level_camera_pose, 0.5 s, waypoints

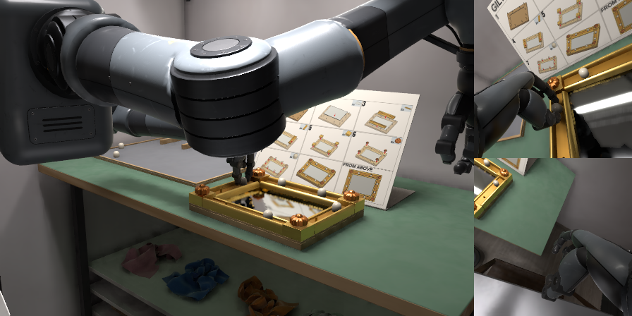R 291 165 591, -34 90 -26, 71 43 55, 28, tips 17 16 108, 27 77 109, 6 44 74, -13 40 66. L 15 342 1142, 1 100 1, -42 1 -91, 8, tips 14 -29 123, 25 -62 125, 6 -45 64, -14 -43 57. Base. Camera 393, 0 25 97, 100 -1 0
R573541398466590474571543555028t500500500i500500500m500500500r500500500 L504586535501600501458501409008t500500500i500500500m500500500r500500500 B500500500

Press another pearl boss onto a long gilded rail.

Rt501499500m500500499 L501573550504600498464500407015t501505500i500494500m500501509r500503508
